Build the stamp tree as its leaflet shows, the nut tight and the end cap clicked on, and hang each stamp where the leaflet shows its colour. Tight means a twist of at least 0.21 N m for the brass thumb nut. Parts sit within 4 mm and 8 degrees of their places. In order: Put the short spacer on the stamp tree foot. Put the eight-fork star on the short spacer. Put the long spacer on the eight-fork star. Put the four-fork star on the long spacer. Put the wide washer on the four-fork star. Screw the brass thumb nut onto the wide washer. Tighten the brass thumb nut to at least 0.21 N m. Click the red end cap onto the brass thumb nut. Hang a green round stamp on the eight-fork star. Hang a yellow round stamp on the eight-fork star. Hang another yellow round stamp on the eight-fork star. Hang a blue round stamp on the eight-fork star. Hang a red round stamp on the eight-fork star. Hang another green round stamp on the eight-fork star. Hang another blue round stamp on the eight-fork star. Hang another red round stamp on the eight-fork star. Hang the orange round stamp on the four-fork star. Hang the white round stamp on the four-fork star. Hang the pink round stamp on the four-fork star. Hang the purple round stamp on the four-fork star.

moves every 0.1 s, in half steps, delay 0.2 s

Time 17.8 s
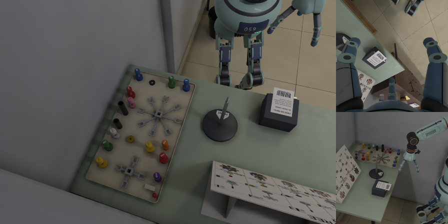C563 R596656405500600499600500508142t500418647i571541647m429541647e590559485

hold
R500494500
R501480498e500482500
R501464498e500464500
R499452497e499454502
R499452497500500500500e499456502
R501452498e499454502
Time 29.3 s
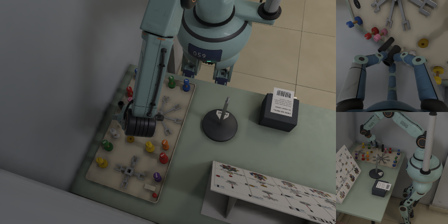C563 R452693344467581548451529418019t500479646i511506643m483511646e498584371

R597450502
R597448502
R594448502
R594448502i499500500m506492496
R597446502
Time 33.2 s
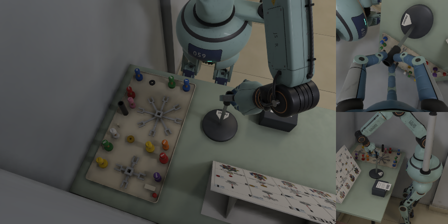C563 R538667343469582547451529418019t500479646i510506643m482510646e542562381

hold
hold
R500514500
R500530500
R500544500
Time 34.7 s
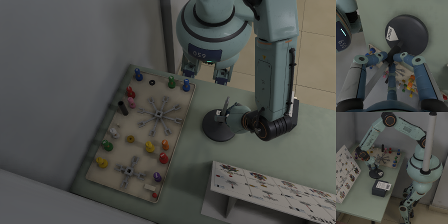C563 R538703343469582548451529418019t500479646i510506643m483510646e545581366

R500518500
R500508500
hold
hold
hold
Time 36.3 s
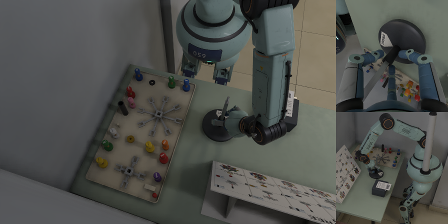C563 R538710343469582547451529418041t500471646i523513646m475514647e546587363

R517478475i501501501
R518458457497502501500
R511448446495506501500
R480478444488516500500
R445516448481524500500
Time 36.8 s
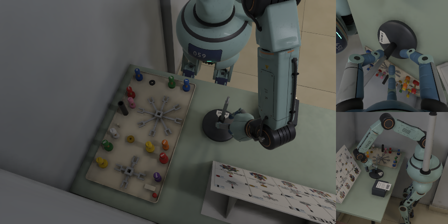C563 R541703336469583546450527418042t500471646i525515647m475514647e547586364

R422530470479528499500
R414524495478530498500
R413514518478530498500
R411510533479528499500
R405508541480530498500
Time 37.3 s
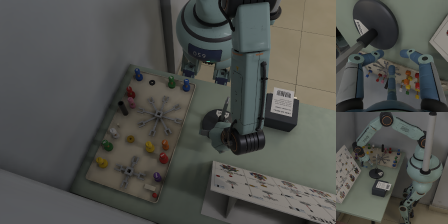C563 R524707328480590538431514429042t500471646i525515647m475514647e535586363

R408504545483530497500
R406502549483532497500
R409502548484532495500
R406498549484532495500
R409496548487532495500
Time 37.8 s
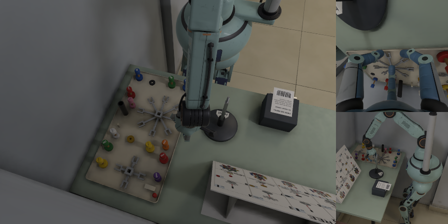C563 R498708340492596526413506450042t500471646i525515647m475514647e517576370

R411492547488532493500
R418494544490530494500
R441506532493520496500
R471518518497510498500
R490514506
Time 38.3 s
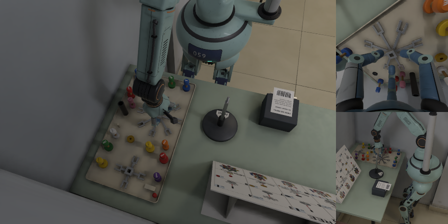C563 R475708353503599515403507477042t500471646i525515647m475514647e498571381

R497504501
hold
hold
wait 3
R499512497498502499500
R500526493497502501500
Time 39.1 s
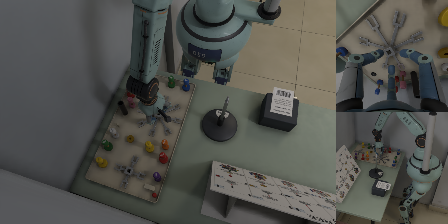C563 R473710355504599514402507479042t500471646i525515647m475514647e494572382

R501536494
R501536498
R500530500
R500520500
R500510500
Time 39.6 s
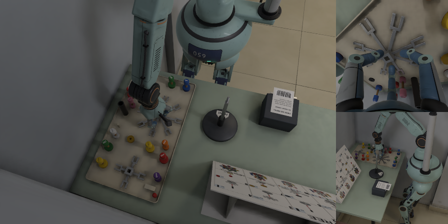C563 R473717353504599513402506480042t500471646i525515647m475514647e493577379

hold
hold
Rt500504500i497498501m505497500
hold
Rt500504501m505497500
Rt500504501i497498501m505497500
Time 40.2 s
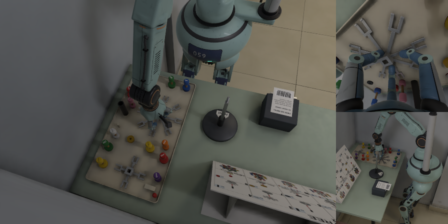C563 R473719353504599512402506480040t500472646i524514646m475514647e492578378

Rt500499500i497498501m505497500
Rt500499499i497498500m501500499
Ri496498500
Rm500500499
Ri497498501
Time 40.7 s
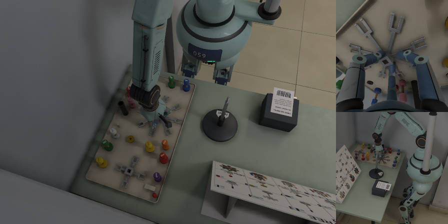C563 R473719353504599512402506480030t500474647i518510646m481511648e492579378

Ri497498501
Ri497498501
Ri496498500
Ri496498500
Ri496498500
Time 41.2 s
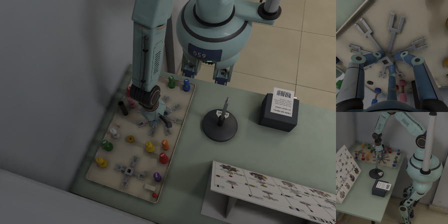C563 R473719353504599512402506480027t500474646i513507646m480512647e492579378

Ri496498500
Ri496498500
Ri496498500
Rt500501500i499499499m502498499
Rt500504499i496498497m506496498
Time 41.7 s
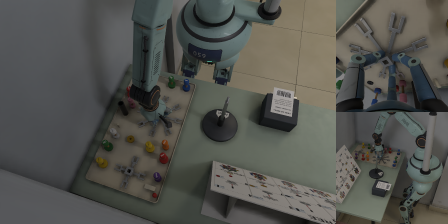C563 R473719354504599513402506480022t500474646i507504646m480512647e492579378

Rt500505498m507496497
Ri496498498
Rt500505498i496497497m507495497
Rt500506498i494497496m508494496
Rt500507498i494497496
Rm508494496
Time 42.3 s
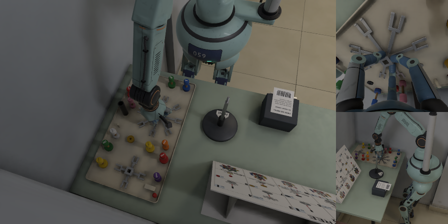C563 R473719354504599513402506480017t500475646i503502644m482511646e492579378

R500500500501500498500i495497497
R500500500509500496500m508493496
R498502499516500496500
R499502497519500495500
R499502497522500494500
R499502497523500493500
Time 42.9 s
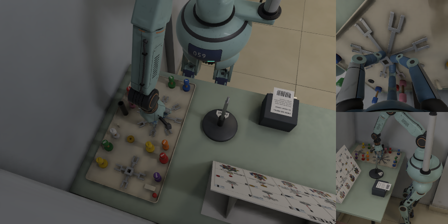C563 R473720354506598519402510481016t500476646i503502644m483511646e492581376

R499504497520500493500
R499504497520500493500
R499500497520500493500
R498488499514500497500i497499498m507492496
R500472500
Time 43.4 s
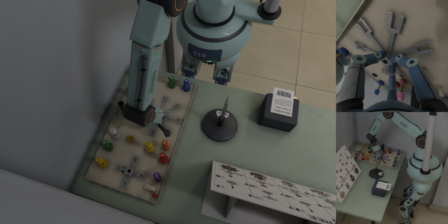C563 R473720353512592537403520483016t500476646i502501644m483511646e491590371

R507454500
R514444499498500499500
R528428496497498501500
R543416495497498501500t500509497i495498498m509491495
R548408494497500501500t500510496i494497497m510490494
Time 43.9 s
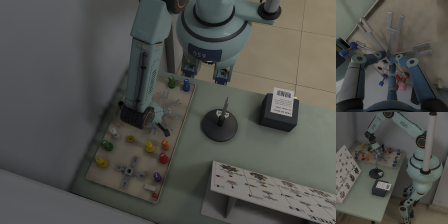C563 R474711353514590542404522484016t500476646i502501643m483511646e493586373

R551406493497500501500t500511496m511489494
R551408493497498501500
R551406493496498500500
R552408494496500500500
R555408493497500501500
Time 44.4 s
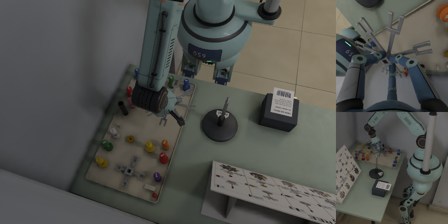C563 R487686351512592538404520482015t500476646i502501644m483511646e505566382

R559412491497500501500
R565418488497500501500
R575436487497498501500
R586456484496498500500m511488493
R596478483496500500500
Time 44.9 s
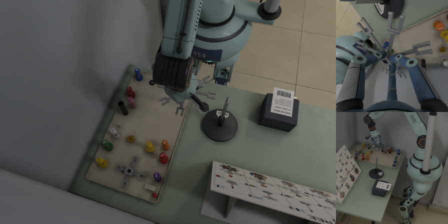C563 R503662348510593534404518480015t500476646i502501644m483511646e517552395

R599494482497500501500
R594504484497500501500
R581510485
R547522491498500499500
R515530495t500511495i496498498m511487493
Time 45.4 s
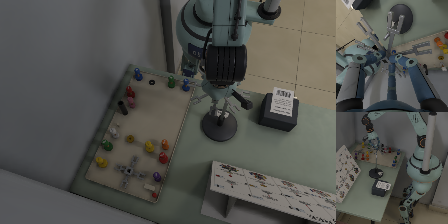C563 R528656343508595531404515479015t500476646i502501644m482511646e527550397

R500520500
hold
R500500500
R500500500
hold
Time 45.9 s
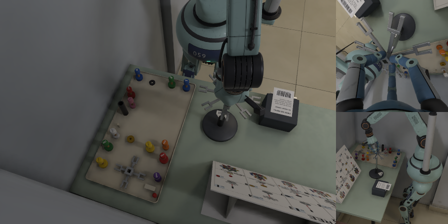C563 R535661342508595530404515479015t500476646i502501644m482511646e529551394

hold
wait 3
R499502497504502498500
R499504495507504497500
R498506492508504498500
R497508493508504498500i497498498
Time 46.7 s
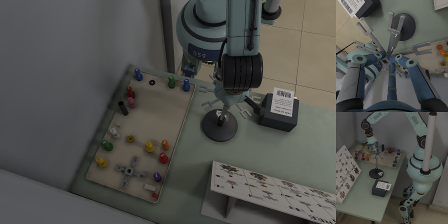C563 R535662342509595531404516479015t500476646i502501644m482511646e529552393

R499520497
R500532500
R500536500
R500532500
R500522500
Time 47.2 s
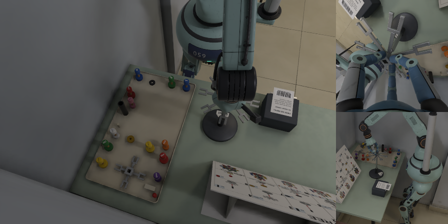C563 R534666341512593536403519483015t500476646i502501644m482511646e528556388

Ri497499499
hold
hold
hold
hold
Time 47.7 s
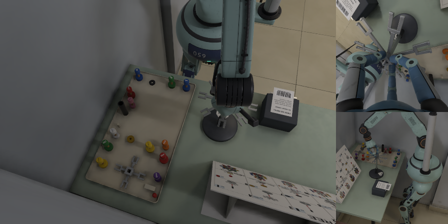C563 R534671341512593536403519483015t500476646i502501644m482511646e528557386

hold
R500500500498500499500
R500500500497500501500
R500500500497500501500
R502500501497500501500
R500502500
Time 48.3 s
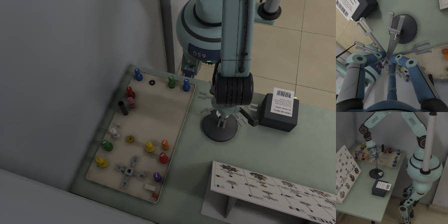C563 R534671341512593534403519482015t500476646i502501644m482511646e528557386

R500504500
R500506500i498499499m511486492
R500508500
R500508500
R500506500
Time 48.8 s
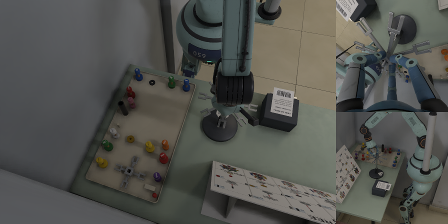C563 R534672341511594533403518482015t500476646i502501644m482511646e529557386

hold
hold
hold
R500512500
R500526500
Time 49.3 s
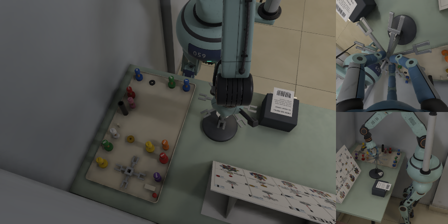C563 R534674341511594533403518482015t500476646i502501644m482510646e528558386

R501538498503500499500
R501544498
R500546500503500499500
R500546500
R500546500
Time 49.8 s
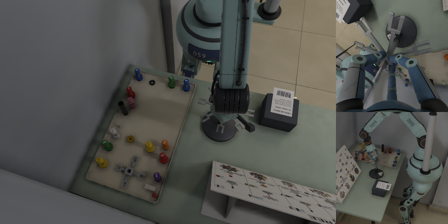C563 R534683341512593535403519482015t500476646i502501644m482511646e528562381

R500546500
R500548500
R500546500
R500540500
R500534500
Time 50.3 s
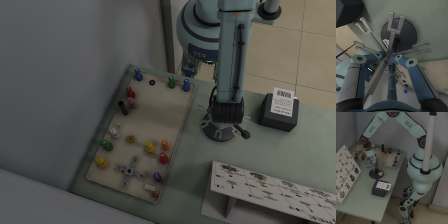C563 R534696341512593536403519483015t500476646i502501644m482510646e528569374

R500524500
R500514500
R500506500
hold
hold
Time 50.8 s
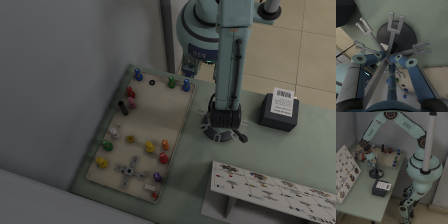C563 R534703341512593535403519483015t500476646i502501644m482510646e528574370

Rt500508497i499499500m509491495
Rt500503499i499500500m503496499
Rt500499500i501501500m499500500
Rt500497500i503502500m497501500
Rt500495500i505503500m496502500
Rt500493500i518510501m494503500
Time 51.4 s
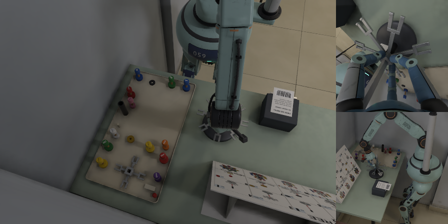C563 R534703341512593535403519483018t500475646i502501645m481512647e528574370

Rt500496500i518510502m496502500
Rt500501500i516509502m499500500
Rt500505500i514508503
Rt500504500i514508503
Ri515509504
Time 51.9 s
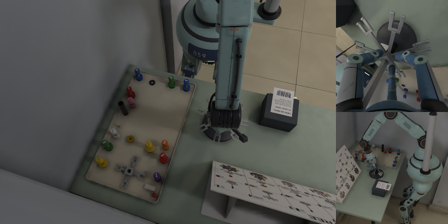C563 R534703341512593535403519483034t500470646i515509643m476514647e528574370

R500502500i515509505
R500500500i515509505
R500500500i516509505
R500500500i515509505
R500500500i514508505
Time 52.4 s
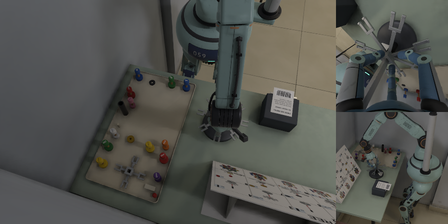C563 R534702341512593535403519482036t500473646i521512644m477513647e528573371

R500500500
Ri513507504
hold
Ri511507503
hold
R499502497i510506503
R497490493
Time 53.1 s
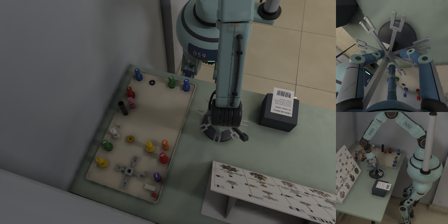C563 R534701341512593535403519482039t500473646i525514647m477513647e528573371

R495472485i509505503
R484452465i504503501
R468442453t500499500i494496498m499501500
R438462479495500501500i491495497
R409490516491500504500i492495497
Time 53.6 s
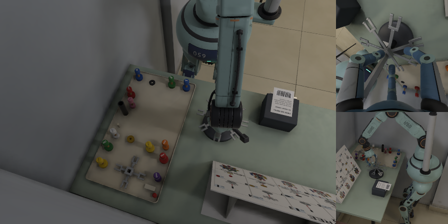C563 R533695337512593535403519482046t500473646i534520650m477513647e527571373

R400504536489500503500
R398508539488502504500
R399506537490502506500
R398506535490500506500
R399506533488500504500
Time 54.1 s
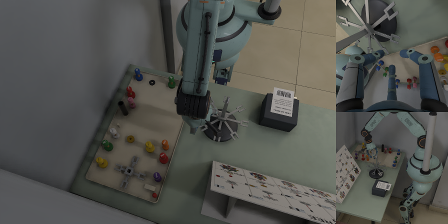C563 R510691340510596527403515482040t500472646i525514646m476514647e516565379

R398506535488502504500
R397504532490500506500
R395504531490500506500
R398504530488502504500
R397504532488502504500
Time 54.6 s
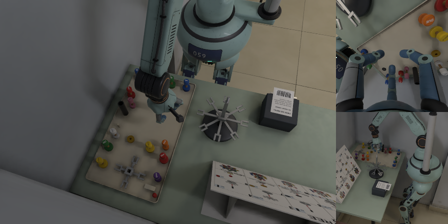C563 R481692349506598517402509482040t500472646i525514646m476514647e503563387

R397502532490500506500
R398500530490500506500
R399500528487502506500
R406502528490502506500
R432510520493500503500
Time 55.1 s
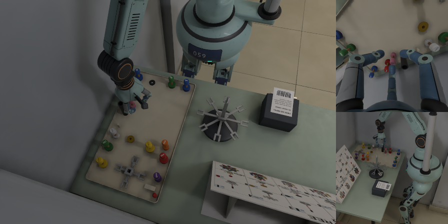C563 R453693358503600506402504482040t500472646i525514646m476514647e490563394

R464518509496500502500
R487514502
R497506501
hold
hold
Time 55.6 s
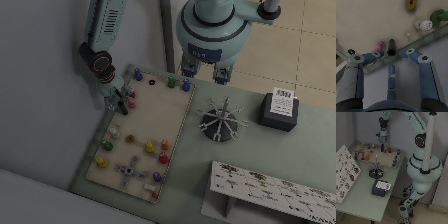C563 R437696363500600500402500483040t500472646i525514646m476514647e482567398

hold
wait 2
R503514499
R503528499
R501536498
R500536500497500501500
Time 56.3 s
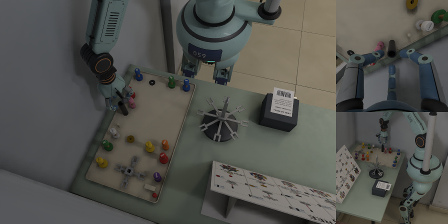C563 R438698363500600500402500483040t500472646i525514646m476514647e482567397

R500528500
R500518500
R500510500
hold
hold
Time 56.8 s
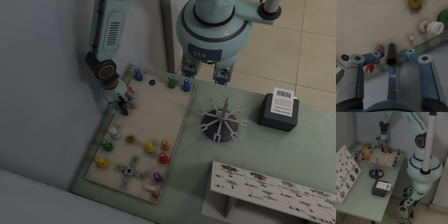C563 R438705362500600499402500483040t500472646i525514646m476514647e479572395

Rt500504500i496498500m504497500
hold
Rt500504500i496498500m504497500
Rt500504500i496498500m505497500
Rt500504500i496498500m505498500
Rt500504500i496498500m505498500
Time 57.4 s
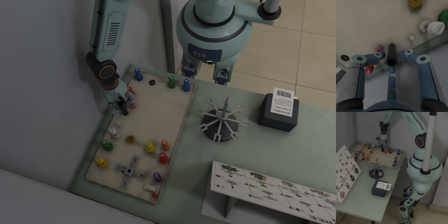C563 R438705362500600499402500483032t500476646i521512646m479512647e478572394

Rt500504500i496497500m505497500
Rt500504500i496497500m505497500
Rt500501500i498499499m502499499
Rt500504498i494497497m506497497
Rt500508496i490494494m510494494
